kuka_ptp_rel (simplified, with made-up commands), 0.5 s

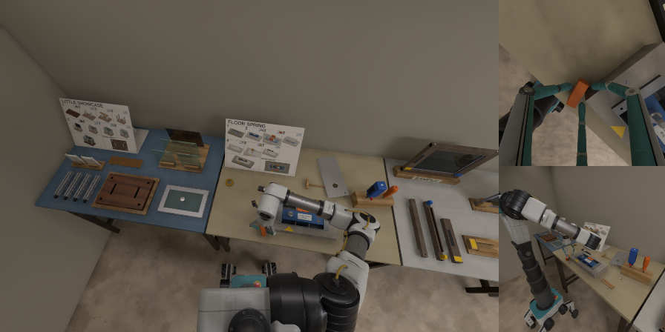R joints 46 40 -72 117 -125 94 -29, 339 -83 39, 0 0 -100, 16 -99 0, 47, tips 0 -30 199, 25 15 200, -25 15 200. Torso joints 431. Base. Camera 49 -8 1159, 50 0 -87, -1 -100 0

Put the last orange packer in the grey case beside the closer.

PTP_REL {A1 -0.04, A2 0.01, A3 -0.04, A4 -0.04, A5 -0.06, A6 -0.06, A7 -0.02}
GRIP(36.2)
SET_thumb({thumb_x 0.0, thumb_y 4.3, thumb_z 0.0})
SET_index({index_x -4.1, index_y -3.2, index_z 0.0})
SET_middle({middle_x 5.1, middle_y -3.1, middle_z 0.0})
